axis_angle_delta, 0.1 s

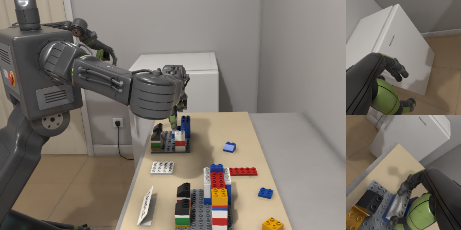R 377 -243 873, 5 1 -100, 60 80 3, 48, tips 16 13 124, 23 68 124, 6 85 125, -10 43 56, -22 41 51. L 417 302 973, 0 1 -100, -100 -1 0, 42, tips 15 -18 124, 23 -75 125, 6 -75 125, -10 -40 66, -22 -39 59. Base. Camera -263 -1088 1312, 56 74 -36, 78 -62 -5

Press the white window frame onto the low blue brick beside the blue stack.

right position: 0.0 0.0 -0.9; rotation: -0.50 0.73 0.47 0.5; gripper: 3.4; thumb: -0.1 2.5 -0.5; index: 0.0 0.0 0.0; middle: 0.0 -2.3 -0.5; ring: 0.0 0.0 0.0; little: 0.0 0.0 0.0
left position: 0.1 0.0 0.0; rotation: 0.03 0.97 0.23 0.1; gripper: 4.2; thumb: 0.0 0.0 0.0; index: 0.0 0.0 0.0; middle: 0.0 0.0 0.0; little: 0.0 0.0 0.0
base: 0.0 0.0 0.0
